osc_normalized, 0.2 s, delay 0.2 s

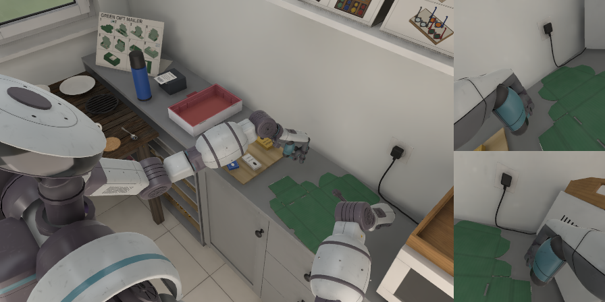R 841 -266 901, 22 9 -97, 90 -41 17, 0, tips 30 55 100, 26 60 154, 8 54 93. L 897 107 899, 11 -22 -97, -94 28 -17, 0, tips 30 -55 100, 26 -60 154, 8 -54 93. Base. Camera 6 -515 1958, 46 56 -69, 76 -64 -1

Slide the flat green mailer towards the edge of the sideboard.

[-0.008, -0.006, -0.200, -0.001, 0.001, 0.030, 1.00, 0.000, 0.000, 0.000, 0.000, 0.000, 0.000, 0.000, 0.000, 0.000, -0.059, 0.021, -0.216, 0.001, -0.001, 0.015, 1.00, 0.000, 0.000, 0.000, 0.000, 0.000, 0.000, 0.000, 0.000, 0.000, 0.000, 0.000, 0.000]
